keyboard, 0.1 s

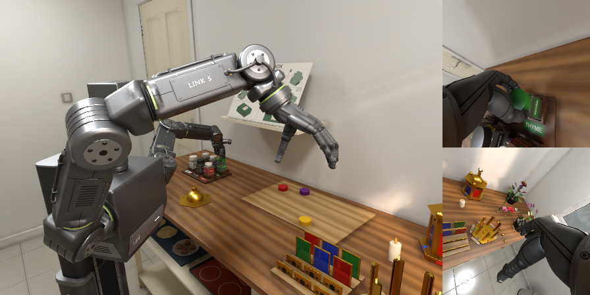R 152 192 534, 0 100 0, 96 0 -28, 81, tips 13 -10 103, 18 89 104, 3 90 105, -11 90 102, -24 88 86. L -24 539 1564, 0 100 -1, -17 -1 -99, 41, tips 13 -12 105, 20 -65 105, 5 -66 105, -8 -34 54, -18 -33 49. Base. Camera 1491, -1 29 96, 100 5 0

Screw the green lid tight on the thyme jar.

L> a1 f1 e11 x15 index 0 1 0 middle 0 1 -1 little 0 0 -1
